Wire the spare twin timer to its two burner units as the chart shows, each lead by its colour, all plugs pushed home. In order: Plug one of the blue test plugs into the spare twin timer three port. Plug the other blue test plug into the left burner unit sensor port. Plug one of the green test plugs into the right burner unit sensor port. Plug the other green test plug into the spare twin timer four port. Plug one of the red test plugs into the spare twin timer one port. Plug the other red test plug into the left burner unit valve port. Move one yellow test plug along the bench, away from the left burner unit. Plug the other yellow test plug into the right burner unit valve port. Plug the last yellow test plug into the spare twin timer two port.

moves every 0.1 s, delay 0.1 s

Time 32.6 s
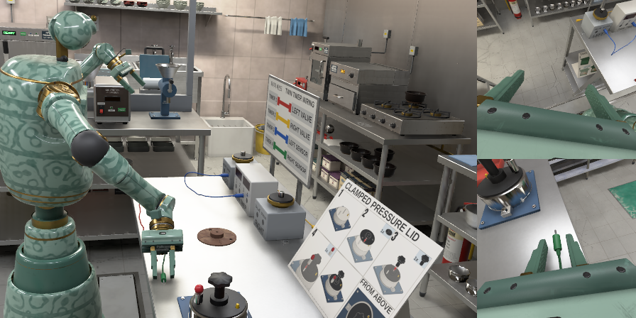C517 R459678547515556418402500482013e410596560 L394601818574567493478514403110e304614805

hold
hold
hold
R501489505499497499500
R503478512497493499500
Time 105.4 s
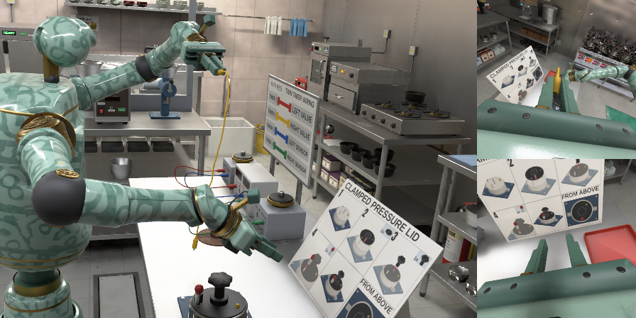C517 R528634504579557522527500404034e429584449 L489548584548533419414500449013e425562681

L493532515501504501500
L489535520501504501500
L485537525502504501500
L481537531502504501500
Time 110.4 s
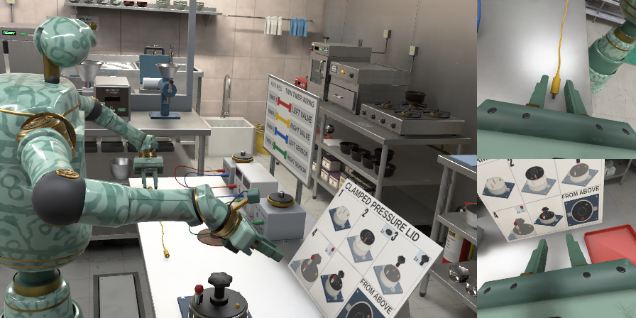C517 R528634505579557522527500404034e429584449 L426677706522557421404500473034e367605712

hold
hold
hold
L498491506
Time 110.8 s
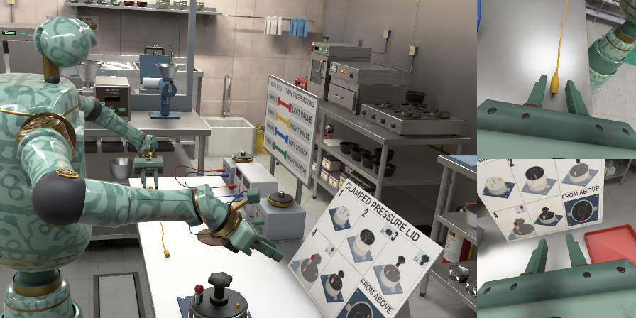C517 R528634505579557522527500404034e429584449 L426677706522557421404500473034e367605712

L496482512
L494473517
L493467518
L493461520
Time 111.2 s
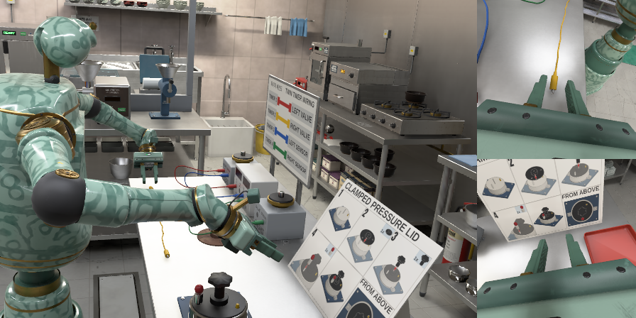C517 R528634505579557522527500404034e429584449 L425668711522558421404500473034e365600713

L493458521501500500500
L493457521
L494457520
L495461518
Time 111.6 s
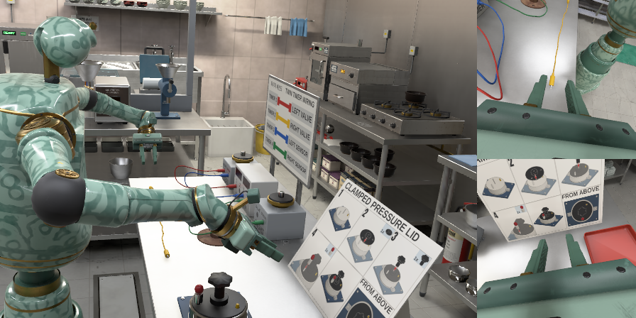C517 R528634504579557522527500404034e429584449 L422651720522558422404501473034e363594714

L495467515500500501500
L496475511
L497483507
L499491504500501500500
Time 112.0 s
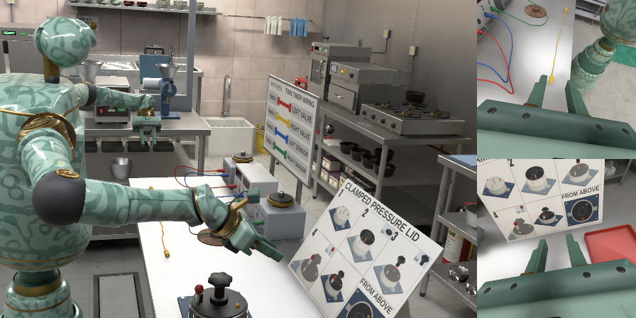C517 R528634504579557522527500404034e429584449 L421638726522559422404500473034e363591715

hold
hold
hold
hold
L502501498501500499500
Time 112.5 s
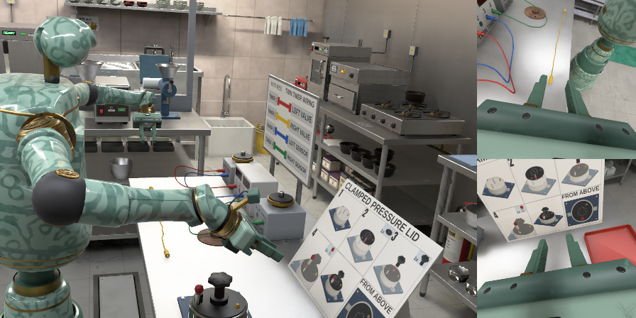C517 R528634505579557522527500404034e429584449 L421637727521559422404500473034e364591715

L506504494501502499500
L513508489502504498500
L521513483502506497500e511502500
L528517476503508496500e513502499
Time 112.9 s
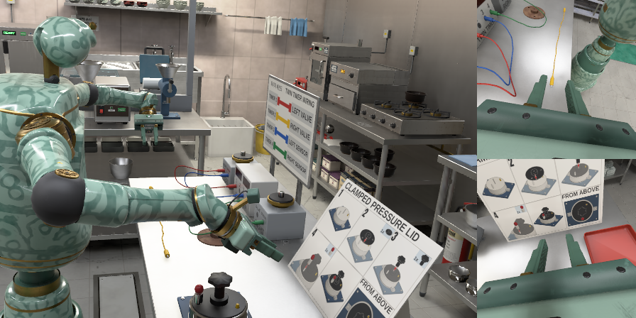C517 R527634505579557522527500404034e429584449 L426640722519560422402503479034e366592715

L535519468503509495500e517504499
L541521460503509494500e519506498
L546520451503508492500e523505499
L549519441502508491500e524504497
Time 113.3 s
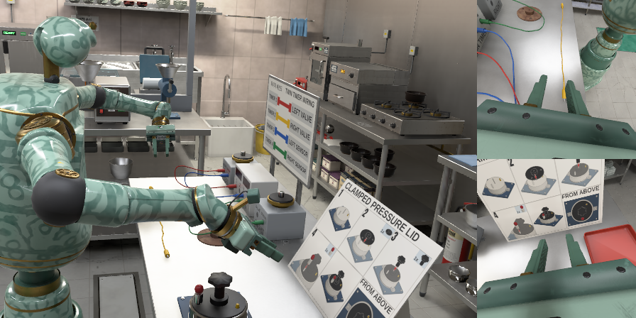C517 R528634505579557522527500404034e429584449 L440648709514561422401511490034e374594714

L549517431500506490500e525505496
L548514422498504491500e528504495
L544510415496502492500e529502493
L537506411495500494500e530501492
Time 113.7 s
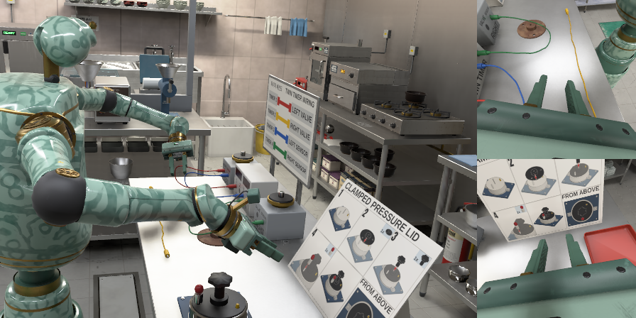C517 R528634505579557522527500404034e429584449 L459655678515559420403523499034e387596711

L528503409494498496500e530499491
L518501409493496498500e530499490
L509500413493494501500e528497489
L500501420494493504500e528496488
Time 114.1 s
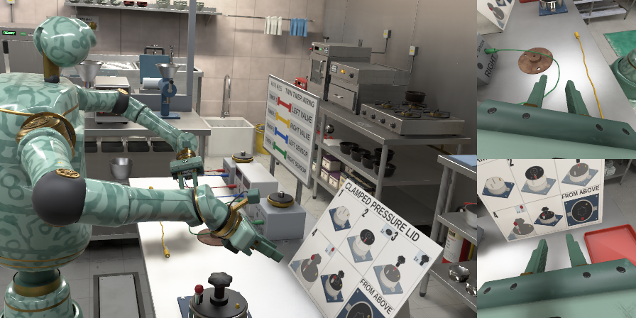C517 R528634504579557522527500404034e429584449 L469657636520550415404526493034e399595706

L493502429495492507500e527495487
L486504439497492509500e524495487
L482506449499492509500e522494487
L479508459500492509500e520493488
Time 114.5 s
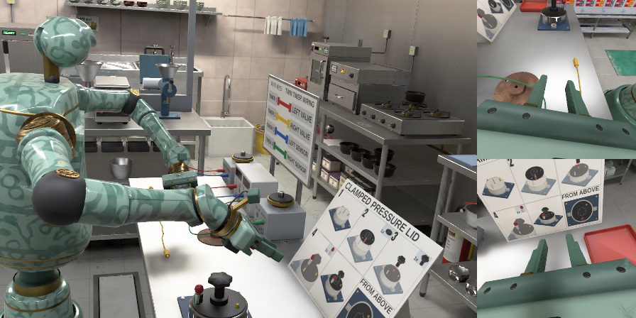C517 R528634504579557522527500404034e429584449 L465658612523548415403515483034e410593700

L478509469502493509500e517494489
L479509477503494509500
L481508483503495507500
L484507489503496506500
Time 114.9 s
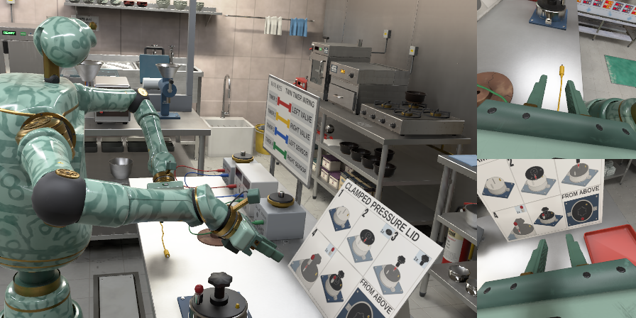C517 R528634504579557522527500404034e429584449 L456662599525554419404504473034e416591696

L489505493502497504500
L494502497
L497501499501500501500
L499500500
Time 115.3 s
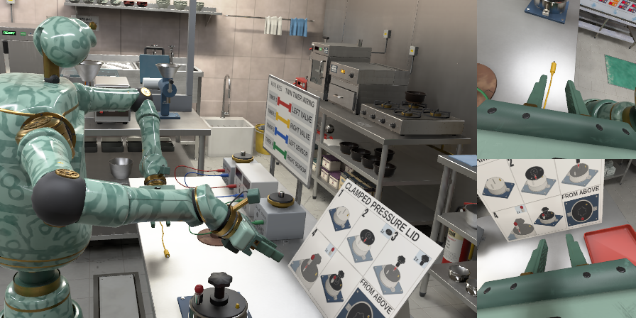C517 R528634504579557522527500404034e429584449 L452664597525557421405500470034e417590694

hold
hold
L505505490
L511512479
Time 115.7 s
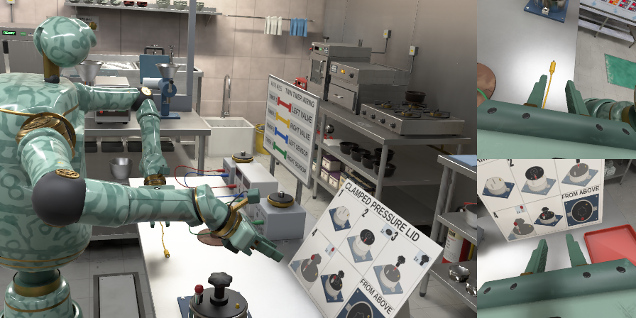C517 R528634505579557522527500404034e429584449 L452664597525557422405500470034e419590693

L514516472
L515517471500500499500
L512518475
L508518481
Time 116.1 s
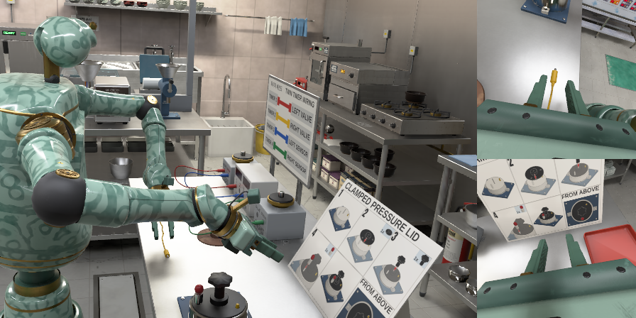C517 R528634504579557522527500404034e429584449 L458671585524557422405500470034e427598683

L505516488
L503513494
L501507498
hold
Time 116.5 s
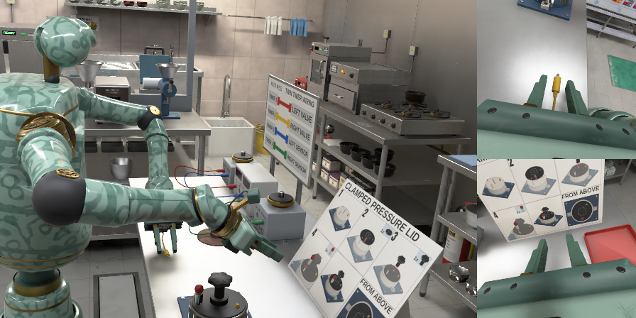C517 R528634504579557522527500404034e429584449 L460677580525557422405500470034e428604679

hold
hold
L499500500500500500466
hold
